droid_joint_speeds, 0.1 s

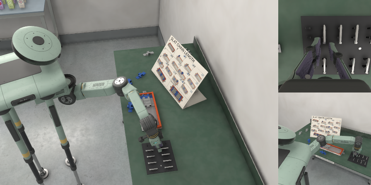R joints 27 106 87 69 92 96 103, 571 -564 917, 26 -8 -96, -31 -95 0, 20. Torso joints 572. Base. Camera 70 -1339 2349, 30 61 -73, 90 -44 -1

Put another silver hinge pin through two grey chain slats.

[0.00, -0.03, 0.02, 0.01, 0.02, -0.03, -0.01, 0.83, 0.000, 0.000, 0.000, 0.00]
